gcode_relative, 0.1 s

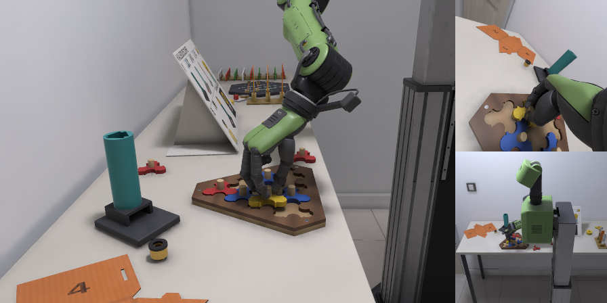R 299 -484 42, -1 -3 -100, 41 -91 2, 5, tips 15 36 124, 24 56 125, 5 57 125, -10 43 56. Base. Camera 923 -479 344, -93 -11 -35, -10 99 -4

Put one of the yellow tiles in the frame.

G91 G1 X-0.8 Y-0.1 Z-1.6 A-0.2 B0.0 C-0.4 S0.0
